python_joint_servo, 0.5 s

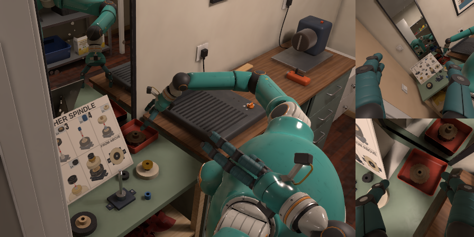R joints 54 71 -45 100 69 -58 112, 574 -304 145, 54 19 -82, 33 -94 0, 108, tips 0 -64 145, 12 62 147, -12 62 147. L joints 5 97 128 132 -48 92 -69, 51 248 616, 86 -51 -1, -41 -68 -61, 126, tips 0 75 145, 12 -74 147, -12 -74 147. Torso joints 486. Base. Camera -81 789 1085, 34 -73 -59, -88 -46 6
right.servo_j([0.942, 1.235, -0.788, 1.739, 1.208, -1.017, 1.952])
right.gripper.move(0.108)
right.move_thumb(0.000, -0.064, 0.145)
right.move_index(0.012, 0.062, 0.147)
right.move_middle(-0.012, 0.062, 0.147)
left.servo_j([0.091, 1.695, 2.229, 2.296, -0.836, 1.606, -1.205])
left.gripper.move(0.126)
left.move_thumb(0.000, 0.075, 0.145)
left.move_index(0.012, -0.074, 0.147)
left.move_middle(-0.012, -0.074, 0.147)
torso.move(0.486)
base.move(0.000, 0.000, 0.000)

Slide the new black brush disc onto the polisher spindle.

right.servo_j([0.975, 1.098, -0.822, 1.924, 0.938, -1.043, 2.203])
right.gripper.move(0.109)
right.move_middle(-0.012, 0.062, 0.146)
